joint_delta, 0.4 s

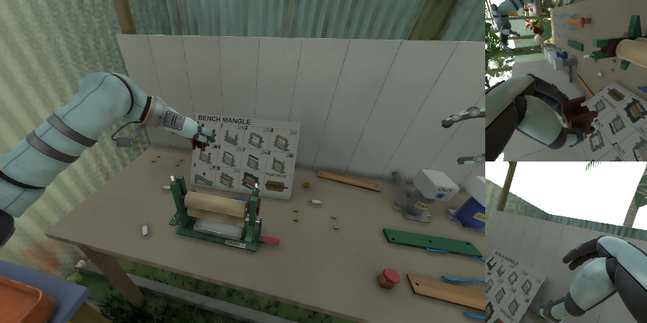R joints 6 63 51 112 125 -79 36, 401 -421 413, 48 62 -62, 80 -2 60, 62, tips 13 2 104, 17 77 106, 3 76 105. L joints 75 48 -34 91 119 -79 -53, 569 73 340, 65 -28 -70, 39 92 0, 28, tips 13 -19 104, 17 -60 105, 3 -60 105. Torso joints 272. Base. Camera 135 -3 576, 81 -7 -58, -8 -100 1

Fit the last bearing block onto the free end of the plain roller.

R501498499492503498494499t500500500i500501500m500500500 L505495496495496500502485t500485496i500510498m500506498 B494542545
